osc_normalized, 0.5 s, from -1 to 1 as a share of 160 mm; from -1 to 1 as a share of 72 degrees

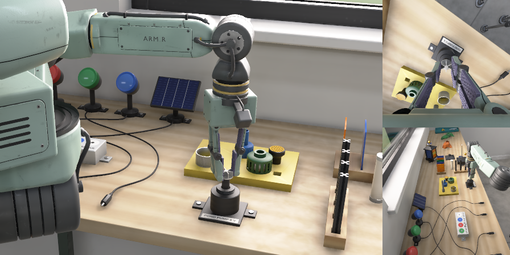R 628 84 96, 0 0 -100, -92 39 0, 23. Base. Camera 16 -612 576, 55 73 -40, 80 -60 2

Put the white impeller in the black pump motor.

[0.001, 0.000, -0.122, 0.000, 0.000, 0.000, 0.67, 0.000, 0.000, 0.000]
